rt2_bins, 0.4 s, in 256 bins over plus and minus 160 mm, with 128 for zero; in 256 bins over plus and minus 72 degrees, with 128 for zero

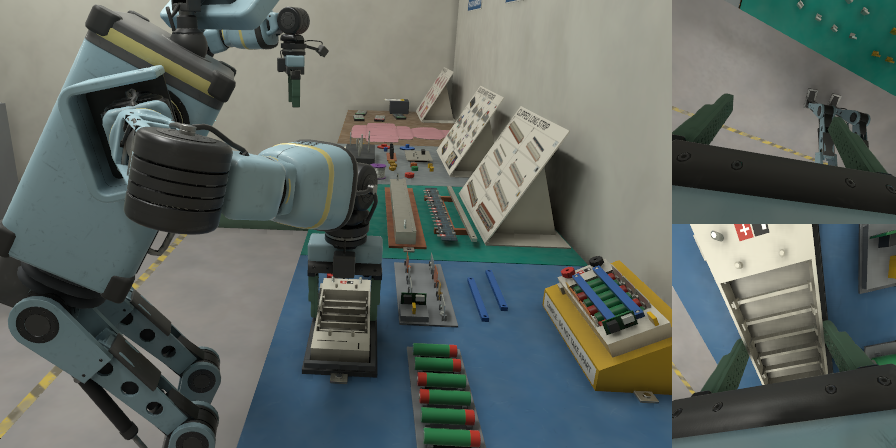R 370 -356 836, 1 3 -100, 97 -23 0, 82. L 364 446 1071, 0 0 -100, 0 -100 0, 110. Base. Camera 220 -1155 1257, 16 93 -32, 99 -16 2

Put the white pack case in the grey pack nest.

0 129 126 128 128 128 128 72 128 128 128 128 128 128 0 128 128 128
